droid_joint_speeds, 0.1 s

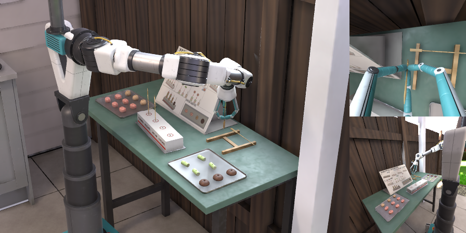R joints 101 71 -124 93 -71 46 -43, 553 -326 102, 27 32 -91, -53 -74 -42, 1, tips 0 -8 199, 5 3 199, -6 3 199. Torso joints 471. Base. Camera -903 -1849 1156, 55 71 -45, 79 -62 -1

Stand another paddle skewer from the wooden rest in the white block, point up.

[0.39, -0.21, -0.01, 0.54, -0.69, 0.83, 0.50, 1.00, 0.000, 0.000, 0.000, 0.000, 0.000, 0.000, 0.000, 0.000, 0.000, 0.003, 0.000, 0.000, 0.00]
